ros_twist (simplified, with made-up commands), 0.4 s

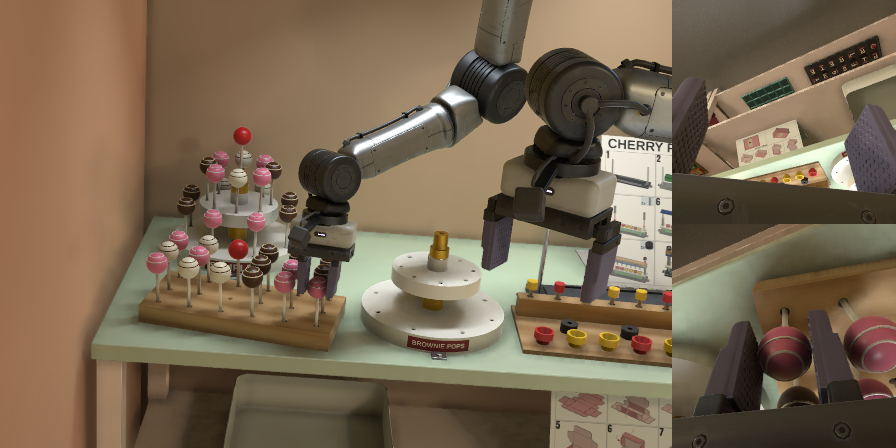R 267 -381 101, 14 7 -99, 45 -90 0, 33. L 561 100 366, 0 0 -100, 0 -100 0, 94. Base. Camera 1417 456 724, -77 -54 -34, -60 80 8

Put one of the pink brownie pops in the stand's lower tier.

right_twist: {linear: {x: -0.001, y: 0.000, z: 0.016}, angular: {x: 0.00, y: 0.00, z: 0.00}}
right_gripper: {position: 0.030}
left_twist: {linear: {x: 0.000, y: 0.000, z: 0.000}, angular: {x: 0.00, y: 0.00, z: 0.00}}
left_gripper: {position: 0.094}
cmd_vel: {linear: {x: 0.000, y: 0.000}, angular: {z: 0.000}}
